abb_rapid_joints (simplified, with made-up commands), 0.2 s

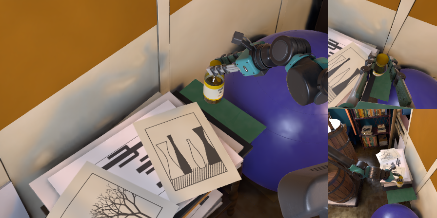R joints -78 44 136 30 50 138, 286 812 808, -25 71 -67, 95 33 0, 31. Camera -405 69 1937, 34 50 -80, 81 -58 -2
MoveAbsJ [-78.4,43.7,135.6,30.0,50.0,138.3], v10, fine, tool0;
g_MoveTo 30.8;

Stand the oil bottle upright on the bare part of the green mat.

MoveAbsJ [-76.0,48.5,134.2,31.6,50.8,135.7], v300, fine, tool0;
g_MoveTo 0.0;
